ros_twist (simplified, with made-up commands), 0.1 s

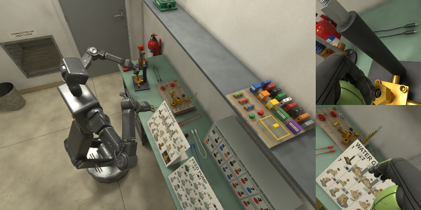R 305 -315 1205, -1 0 -100, 100 1 -1, 96, tips 15 -12 123, 21 106 124, 4 106 125, -13 107 122, -28 104 102. L 621 253 953, 0 1 -100, -96 -29 0, 0, tips 23 -46 83, 17 -50 125, 6 -44 79, -10 -40 71, -22 -38 64. Base. Camera -31 -834 2114, 40 45 -80, 78 -62 4

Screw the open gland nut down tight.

right_twist: {linear: {x: 0.000, y: 0.000, z: 0.000}, angular: {x: 0.00, y: 0.00, z: 0.00}}
right_gripper: {position: 0.096}
right_thumb: {thumb_x: 0.000, thumb_y: 0.000, thumb_z: 0.000}
right_index: {index_x: 0.000, index_y: 0.000, index_z: 0.000}
right_middle: {middle_x: 0.000, middle_y: 0.000, middle_z: 0.000}
right_ring: {ring_x: 0.000, ring_y: 0.000, ring_z: 0.000}
right_little: {little_x: 0.000, little_y: 0.000, little_z: 0.000}
left_twist: {linear: {x: -0.019, y: -0.008, z: 0.048}, angular: {x: 0.01, y: -0.08, z: -0.01}}
left_gripper: {position: 0.000}
left_thumb: {thumb_x: -0.002, thumb_y: 0.010, thumb_z: 0.000}
left_index: {index_x: 0.001, index_y: 0.025, index_z: -0.001}
left_middle: {middle_x: 0.000, middle_y: 0.000, middle_z: 0.000}
left_ring: {ring_x: 0.001, ring_y: -0.006, ring_z: -0.010}
left_little: {little_x: -0.004, little_y: -0.001, little_z: -0.013}
cmd_vel: {linear: {x: 0.000, y: 0.000}, angular: {z: 0.00}}
